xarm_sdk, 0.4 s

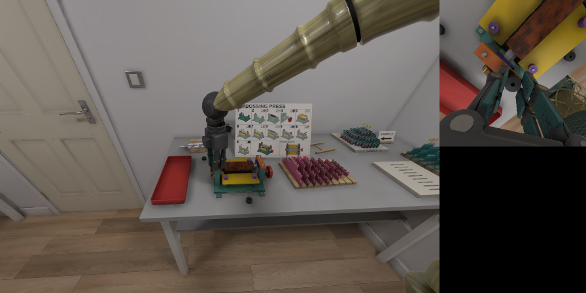R 591 -8 134, 0 0 -100, -87 -49 0, 24. Base. Camera 137 -2 511, 83 -3 -55, -4 -100 0
arm.set_servo_cartesian([590.5, -7.5, 133.7, 179.9, 0.1, -60.9])
arm.set_gripper_position(181)
base.move(0.0, 0.0, 0.0)

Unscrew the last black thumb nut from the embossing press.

arm.set_servo_cartesian([591.8, -9.3, 132.5, 180.2, 0.0, -11.6])
arm.set_gripper_position(0)
